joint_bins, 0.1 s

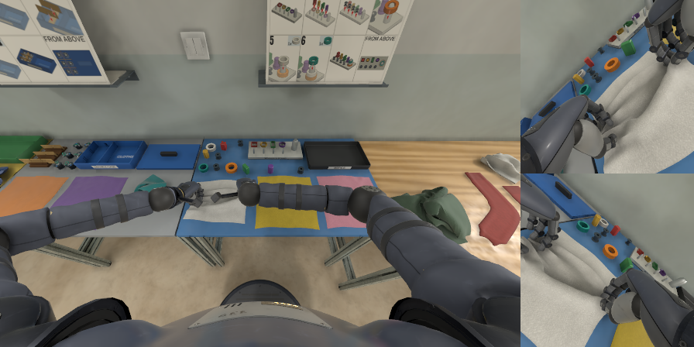R joints 54 12 -90 92 18 -72 81, 493 72 29, 1 5 -100, 98 18 2, 0, tips 18 46 121, 22 59 126, 4 57 125, -12 52 121, -27 54 109. L joints 52 62 -91 109 20 -41 69, 487 259 14, 2 -3 -100, -99 17 -3, 19, tips 15 -30 123, 21 -59 124, 4 -69 125, -12 -59 122, -28 -61 109. Torso joints 755. Base. Head 0 52. Camera 125 -1 660, 62 0 -79, 0 -100 0

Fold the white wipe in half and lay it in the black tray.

128 128 128 128 128 128 128 1 128 128 128 128 128 128 128 128 128 128 128 128 128 128 128 128 128 128 128 128 128 128 53 128 124 127 128 130 127 128 130 128 128 128 128 128 128 128 128 128 128 128 128 128
